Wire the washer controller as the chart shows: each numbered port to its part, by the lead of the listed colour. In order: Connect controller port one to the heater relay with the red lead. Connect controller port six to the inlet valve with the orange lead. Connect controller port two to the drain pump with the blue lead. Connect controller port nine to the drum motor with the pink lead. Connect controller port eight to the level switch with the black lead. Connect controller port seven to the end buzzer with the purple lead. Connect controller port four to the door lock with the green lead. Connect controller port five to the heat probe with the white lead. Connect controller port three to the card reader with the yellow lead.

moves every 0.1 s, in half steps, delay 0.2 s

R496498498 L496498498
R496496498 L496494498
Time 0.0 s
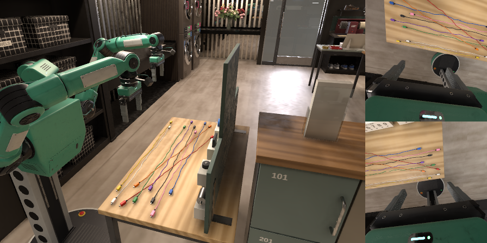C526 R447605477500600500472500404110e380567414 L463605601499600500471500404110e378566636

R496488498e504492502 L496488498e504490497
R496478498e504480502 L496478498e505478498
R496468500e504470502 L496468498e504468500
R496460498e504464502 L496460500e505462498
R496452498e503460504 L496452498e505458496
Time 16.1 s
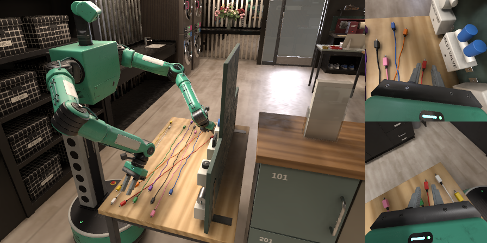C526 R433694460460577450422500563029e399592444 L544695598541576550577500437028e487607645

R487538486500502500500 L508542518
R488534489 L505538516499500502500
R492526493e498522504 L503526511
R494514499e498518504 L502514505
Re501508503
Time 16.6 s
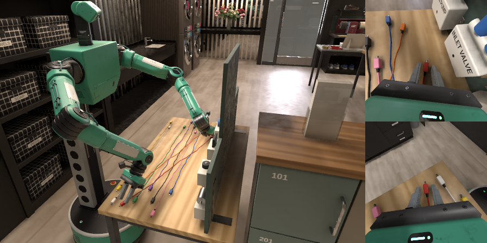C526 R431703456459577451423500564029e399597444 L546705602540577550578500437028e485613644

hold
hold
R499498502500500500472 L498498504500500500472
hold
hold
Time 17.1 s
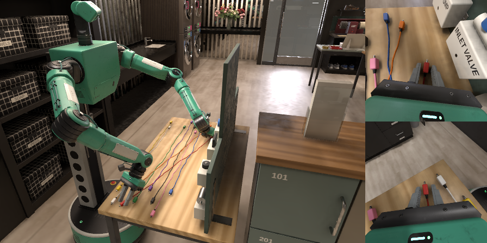C526 R430706456459577451423500564029e398599444 L546707602540577550578500437027e484614643

R496502503
hold
R497500501
hold
hold
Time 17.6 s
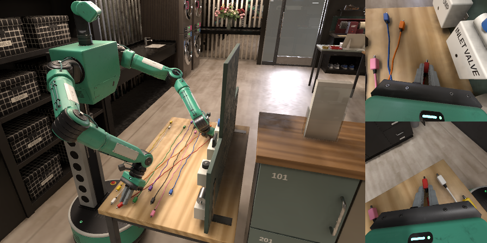C526 R430705456459577451423500564013e398599444 L546707603540577550578500437013e485614643

hold
hold
hold
L500498504
hold
hold
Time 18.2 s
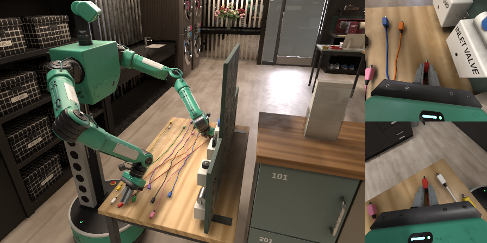C526 R431705457459577451423500564013e398599445 L546707602540577549578500437013e485614643

hold
R506476510499494502500 L497484510501502498500
R521454525499486502500 L493466512501504498500e511474517
R540442547498476499500 L490448515499508497500
R556446565498470499500 L482442515500512500500
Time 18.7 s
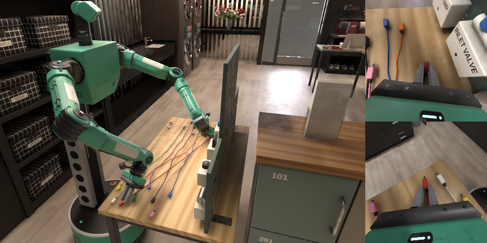C526 R433701459461577449420499560013e399596445 L545704603541577549577500436013e486611646

R568464576500466500500 L483442518500516500500
R574486581500464500500 L488446518500522500500
R576496582500462500500 L492456519500524500500
R576498582500462500500 L493462517500524500500e505464541
R574496581501462498500 L494466515502524501500
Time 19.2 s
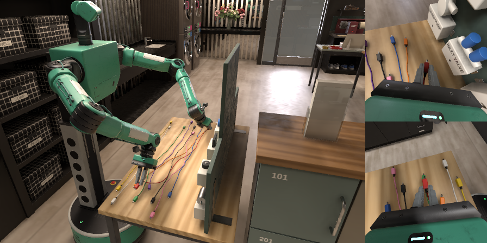C526 R451694478479576439405500532013e415595455 L542690607550577541564499423013e489600661

R574496581501462498500 L494468515502524501500
R576498582501462498500 L494468515500526500500
R575498584500462500500 L496468516500526500500
R573496583500462500500 L496470516500524500500
R575496584501460498500 L495468513500524500500
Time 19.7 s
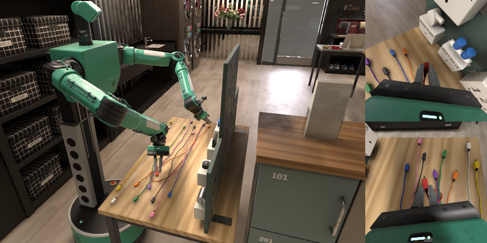C526 R471693500501576436400499498013e431597471 L541682611558577528545500410013e488592673

R575498584501462498500 L493468512500524500500e492472539
R575498584501462498500 L494468515500526500500e492472536
R574498586501462498500 L494470515500526500500
R572498585501462498500 L493468512500524500500
R572498585500462500500 L493468512500524500500
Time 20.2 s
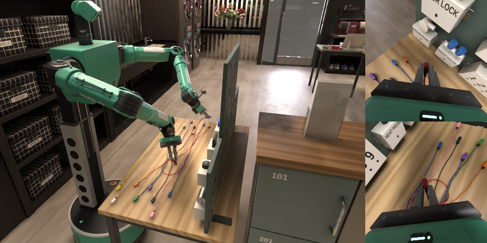C526 R492693524524576440407500463013e443597490 L540674614563577514522499403013e485584685

R573496583502462501500 L493468512500524500500
R574496586503460499500 L492468514500526500500
R572496585501460498500 L491470513500526500500e483478539
R570498584501462498500 L492468511501524498500e482472538
R571498587501462498500 L492468511501524498500
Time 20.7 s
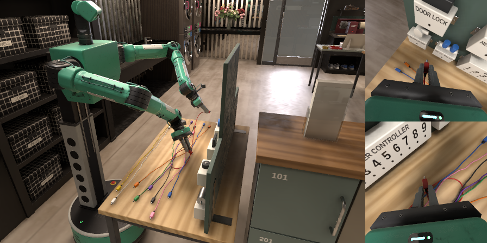C526 R512693547543577452426499433013e449597508 L539666618564577499499499400013e480578697

R573496588501460498500 L493468512502526501500
R571496587503460499500 L497472510502526501500
R573498583503462499500e500526562 L508480502500524500500
R574502570501464498500e493540555 L520490497500520500500
R565508535501470498500 L527498492500514500500
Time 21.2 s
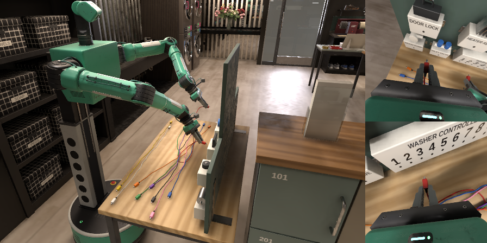C526 R532693571557577470454499411013e451601525 L538659621563576484476500403013e475573706

R554514502501478498500 L526504489500508500500
R531510489503488499500 L514504492
hold
R497496496 L496496498
hold
